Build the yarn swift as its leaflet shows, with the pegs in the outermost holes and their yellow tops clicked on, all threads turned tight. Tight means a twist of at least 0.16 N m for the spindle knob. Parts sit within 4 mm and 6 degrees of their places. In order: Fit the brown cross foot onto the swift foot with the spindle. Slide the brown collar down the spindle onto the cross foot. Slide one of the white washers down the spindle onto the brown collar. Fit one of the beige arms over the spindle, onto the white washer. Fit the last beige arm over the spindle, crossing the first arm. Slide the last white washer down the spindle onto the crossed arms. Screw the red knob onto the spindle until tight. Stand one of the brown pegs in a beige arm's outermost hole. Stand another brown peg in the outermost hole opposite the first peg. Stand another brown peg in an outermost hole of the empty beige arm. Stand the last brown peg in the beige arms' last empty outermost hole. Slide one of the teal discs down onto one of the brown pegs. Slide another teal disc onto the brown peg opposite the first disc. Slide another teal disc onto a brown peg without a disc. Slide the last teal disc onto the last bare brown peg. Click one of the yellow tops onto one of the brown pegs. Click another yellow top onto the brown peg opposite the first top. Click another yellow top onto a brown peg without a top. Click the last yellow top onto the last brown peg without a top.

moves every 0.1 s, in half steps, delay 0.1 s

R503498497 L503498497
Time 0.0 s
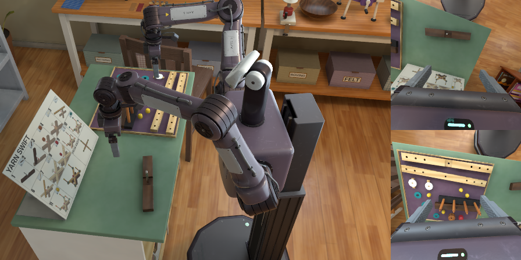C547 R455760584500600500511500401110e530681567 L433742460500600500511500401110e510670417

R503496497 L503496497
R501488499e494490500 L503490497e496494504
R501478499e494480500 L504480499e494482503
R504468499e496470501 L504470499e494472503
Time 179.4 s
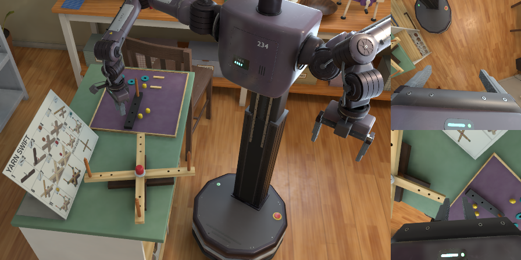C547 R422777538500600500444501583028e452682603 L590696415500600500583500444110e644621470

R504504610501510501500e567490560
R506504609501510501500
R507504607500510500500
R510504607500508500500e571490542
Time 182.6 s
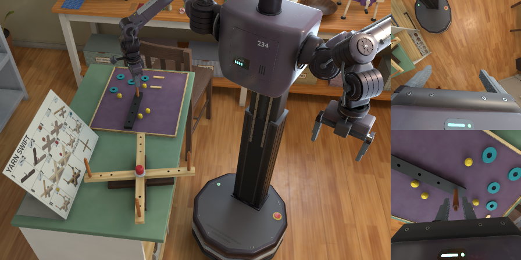C547 R429797601500600500460500592028e483683622 L590696415500600500583500444110e644621469

hold
R503498500
R501498501500500500472
hold
hold
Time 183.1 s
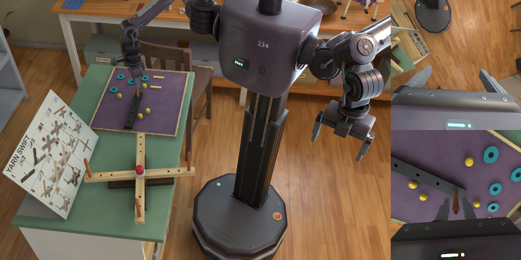C547 R428798601500600500460500592028e483683622 L590696415500600500583500444110e644621469

hold
hold
hold
hold
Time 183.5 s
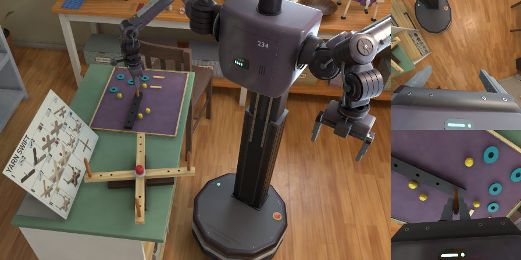C547 R428798601500600500460500592012e483683622 L590696415500600500583500444110e644621469

hold
R503478500
R503456494
R509448465500494500500
R516448432500486500500e504492501
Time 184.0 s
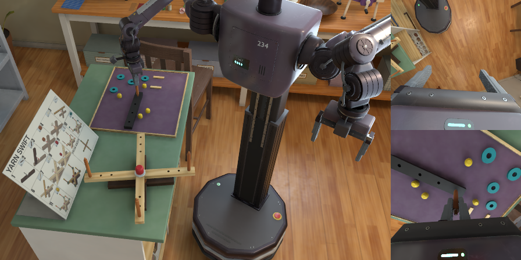C547 R428793600500600500460500592012e484681623 L590696415500600500583500444110e644621469

R517462411500482500500
R519480398500482500500
R520488397500480500500
R519488395499478499500e449512481
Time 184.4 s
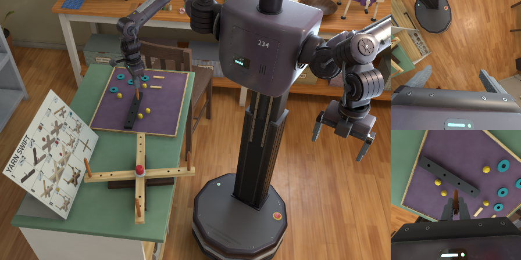C547 R432785578500600500447500585012e478680621 L590696415500600500583500444110e644620469

R519488395499480499500e439516471
R520486397500480500500e430510463
R521486398500480500500e425506454
R523486396500480500500
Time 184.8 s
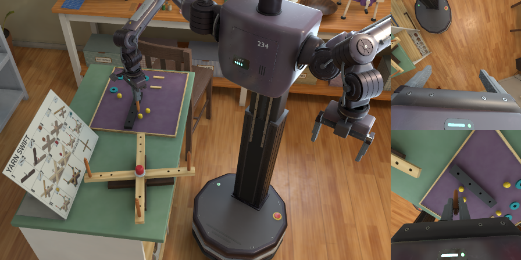C547 R436782555500600500434500575012e463682613 L590696415500600500583500444110e644621469

R520486399500480500500
R519488404499480499500
R516492418499484499500
R513496435499488501500
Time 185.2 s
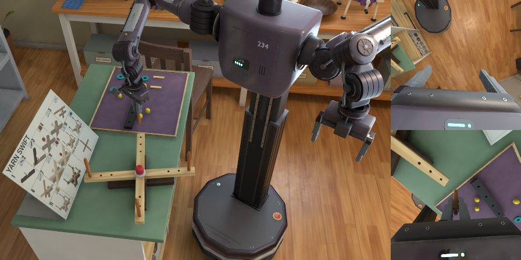C547 R439780533501600500424500565012e446681598 L590696415500600500583500444110e644621470

R509504453499490501500
R508512472
R505508486499498499500
R503502497500498500500
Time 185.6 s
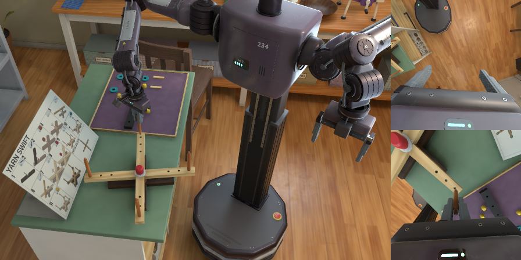C547 R441782523500600500420500560012e441680590 L590696415500600500583500444110e644621470

hold
hold
hold
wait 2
R500498503
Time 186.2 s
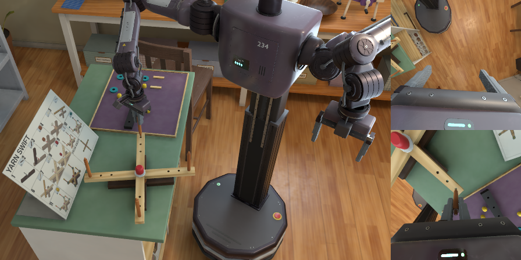C547 R441782523500600500420500560012e441680589 L590696415500600500583500444110e644621470

hold
hold
hold
R501502501
R501506501
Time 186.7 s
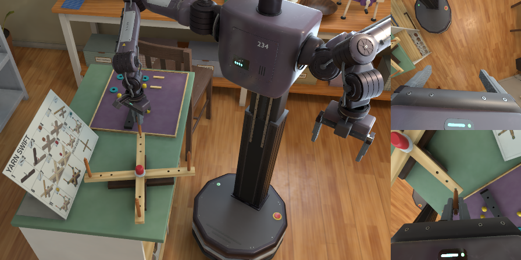C547 R440782523500600500420500560012e441680589 L590696415500600500583500444110e644621470

R501512501
R500518500
R501518501
R504514501
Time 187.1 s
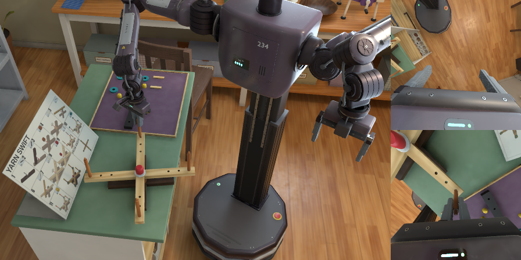C547 R440786523500600500420500560012e440680588 L590696415500600500583500444110e644621470

R503512503
R501512501
hold
hold
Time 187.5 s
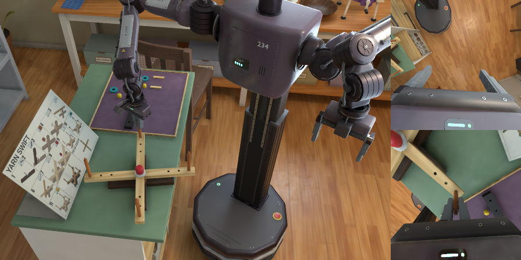C547 R440788523500600500420500560012e439681587 L590696415500600500583500444110e644621470

hold
hold
R501500501500500500513
hold
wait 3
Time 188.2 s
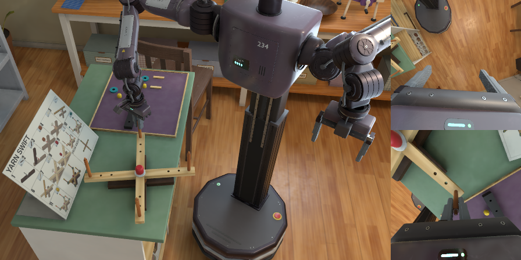C547 R440788523500600500420500560019e439681587 L590696415500600500583500444110e644621470

hold
hold
hold
R501472501
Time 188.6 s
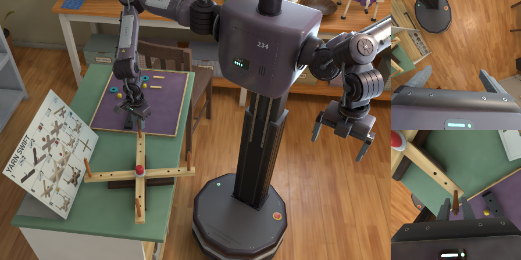C547 R440788523500600500420500560025e439681587 L590696415500600500583500444110e644621470

R501448501
R503442503
R500442506499502501500
R485450533496510504500
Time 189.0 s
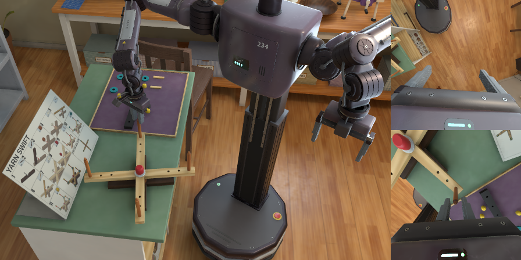C547 R440776524500600499420500560025e443680592 L590696415500600500583500444110e644621470

R470464565494518506529
R460492587490522507500
R456518594489526509500e591512581
R453532597490526510500
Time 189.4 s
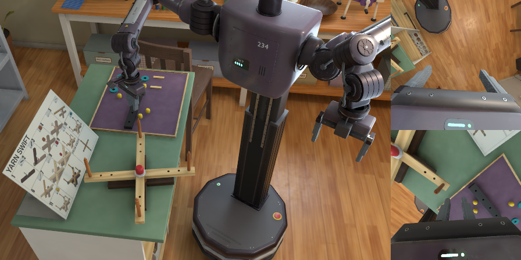C547 R432774541494600493431501572025e461682611 L590696415500600500583500444110e644621470

R453536591492526511500
R454538590493526513500e570502537
R454536590493526513500e564508529
R456536591493526513500e557506525
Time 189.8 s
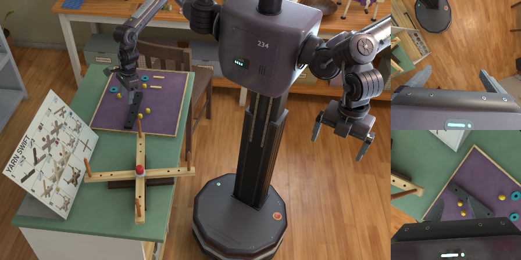C547 R421783561483598490447500585054e476683620 L590696415500600500583500444110e644621469

R457538595493524513500e550510518
R454536595493524513500e538510512
R454536592493526513500e527514507
R454536592495526514500e526520505
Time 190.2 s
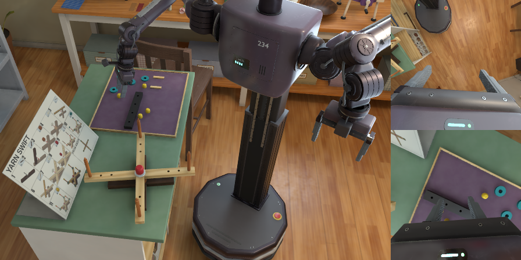C547 R412790580474596489462500592054e484684622 L590696415500600500583500444110e644621469

R454536592496526516500e520524503
R456536591497526514500e510528498
R457534590497524514500e504532496
R461532580499520513500e503532494
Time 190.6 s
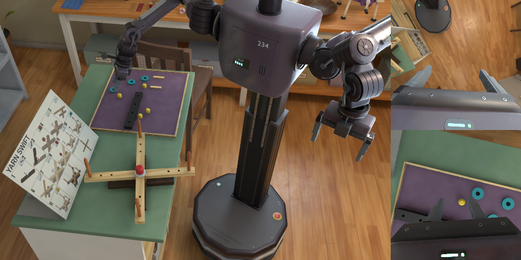C547 R401800603461592493483500599054e487691622 L590696415500600500583500444110e644621469

R471530567499518510500
R479526547499514507500
R486522531500508506500
R493514516501504504500
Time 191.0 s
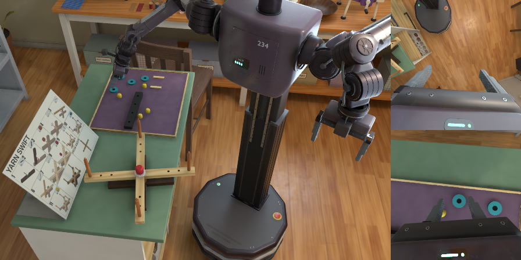C547 R396806615455589497493500600054e486697621 L590696415500600500583500444110e644621469

hold
hold
hold
hold
hold
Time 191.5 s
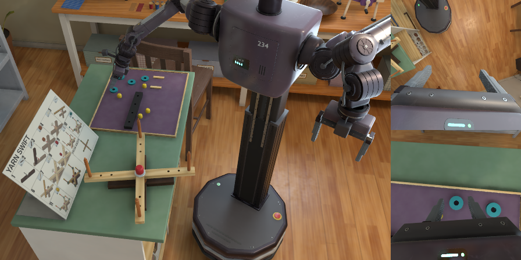C547 R395807615454589497494500600054e486698620 L590696415500600500583500444110e644621469

R501508499
R501520499
R500526500
R501530501
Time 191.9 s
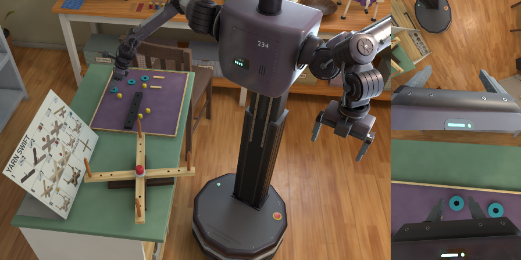C547 R395810615454589497494500600054e485699620 L590696415500600500583500444110e644621469

R501530499
R503524500e498524490
R503512500
hold
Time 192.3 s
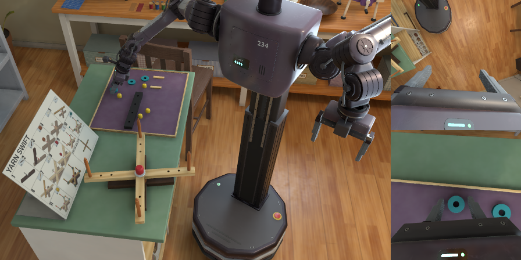C547 R395817615454589497494500600054e483704617 L590696415500600500583500444110e644621469

R503498500
R503498500500500500496
hold
hold
hold
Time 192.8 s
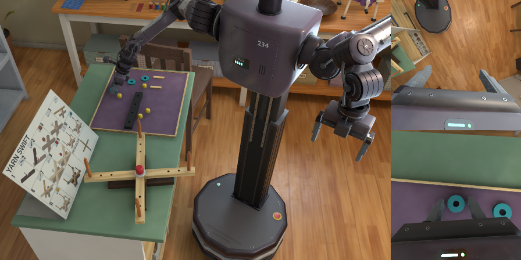C547 R395817615455589497494500600050e483705617 L590696415500600500583500444110e644621469

R503496500500500500496
hold
R501498501500500500496
hold
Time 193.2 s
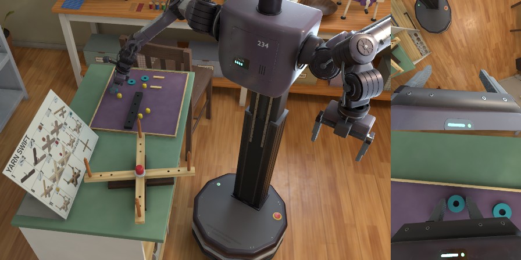C547 R395817615455589498494500600042e483704617 L590696415500600500583500444110e644621469

R501498499499500501496
hold
R503498500500500500496
hold
hold
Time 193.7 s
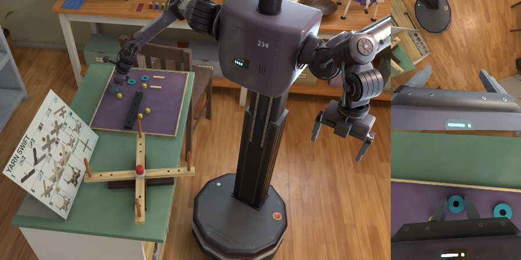C547 R395817615455589497494500600039e483704617 L590696415500600500583500444110e644621469

hold
R501490501
R503478497
R504456476500496500500
R504438450500490500500
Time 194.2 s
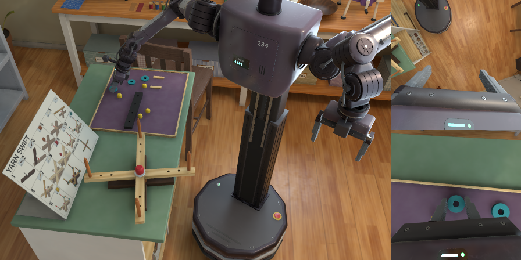C547 R395812613455589497493500600039e485701619 L590696415500600500583500444110e644621469

R503442422500484500500e507466513
R503458402500480500500e496484504
R502468395500478500500e487490499
R502470395500478500500e477490495
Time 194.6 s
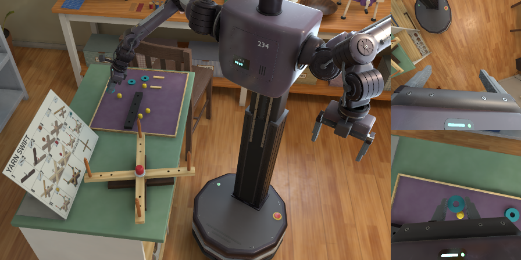C547 R395801593455589491478500598039e484696620 L590696415500600500583500444110e644621469

R503470397499478499500e477490495
R504468395497478500500e470494490
R504468395499478501500e467496488
R504470398500478500500e462496485
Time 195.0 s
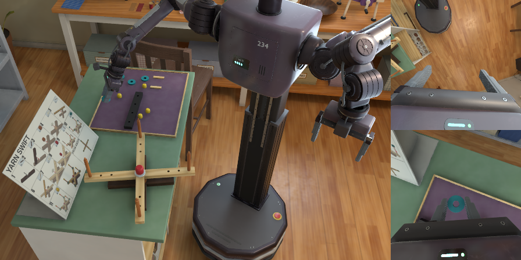C547 R395795569458589483462500593039e478694619 L590696415500600500583500444110e644621469

R506468397500478500500e457498481
R504468395500478500500e453498477
R503468397500478500500e447496471
R504468398500478500500e437482464
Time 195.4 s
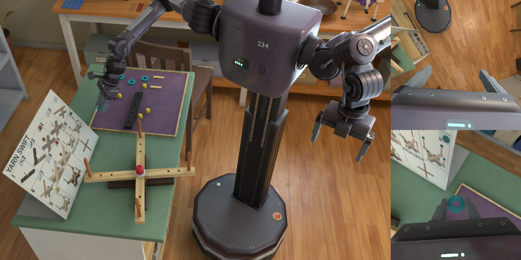C547 R395788546461589476447500585039e467693614 L590696415500600500583500444110e644621469

R504468398500478500500e425458454
R504468398499478499500e422448446
R506468397499478499500e426450439
R506470397500478500500e434464436
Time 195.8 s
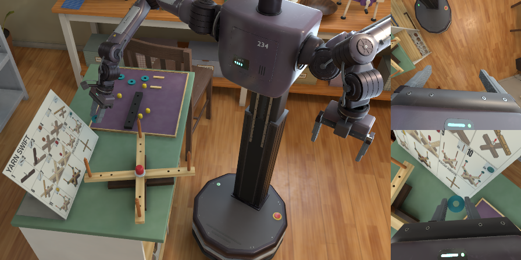C547 R395783526466589470435500576039e454686606 L590696415500600500583500444110e644621469

R507468395499478501500e445480433
R506468397500478500500
R506468400500478500500
R506466397499478501500
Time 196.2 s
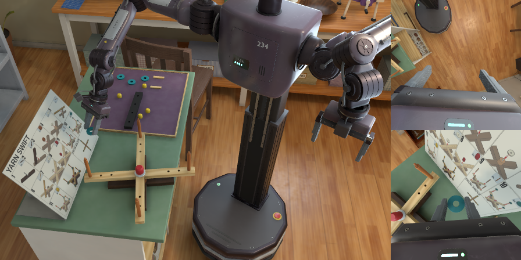C547 R396775499472589464422500562039e439680587 L590696415500600500583500444110e644621470

R506470400500480500500
R505476404500480500500
R503484417499482501500
R503492433499486501500
